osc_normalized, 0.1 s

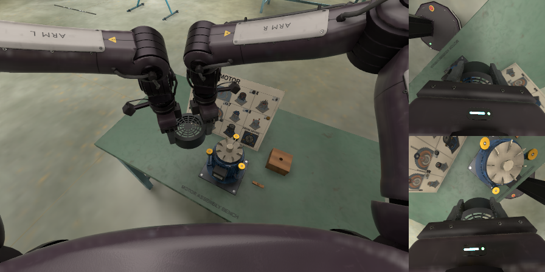R 486 -18 1039, 1 -1 -100, -97 -26 0, 61. L 454 102 1040, -1 1 -100, 96 26 0, 61. Base. Camera 128 -2 1484, 57 -2 -82, -3 -100 0

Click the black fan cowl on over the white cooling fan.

[-0.030, -0.109, 0.009, 0.000, 0.000, 0.000, -0.09, -0.030, -0.103, 0.006, 0.000, 0.000, 0.000, -0.10, 0.000, 0.000, 0.000]
